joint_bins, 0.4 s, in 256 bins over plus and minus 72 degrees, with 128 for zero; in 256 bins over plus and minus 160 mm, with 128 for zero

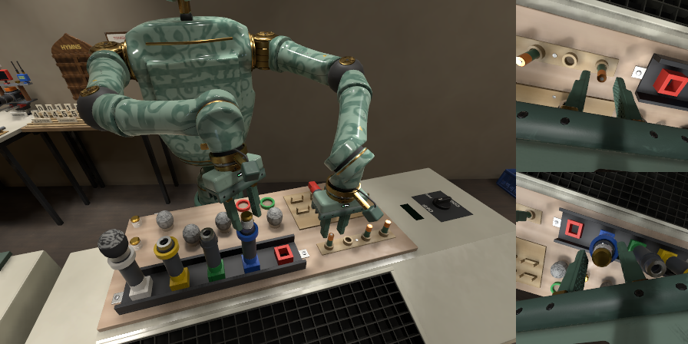R joints 85 -2 -79 59 99 -98 60, 568 60 173, 22 13 -97, 50 -86 0, 42. L joints 88 34 -105 65 117 -84 56, 566 272 65, 0 0 -100, 0 -100 0, 34. Torso joints 409. Base. Camera 902 18 523, -80 17 -58, 23 97 -4

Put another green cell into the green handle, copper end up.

128 128 128 128 128 128 128 98 125 127 128 126 126 130 127 79 128 128 128 128
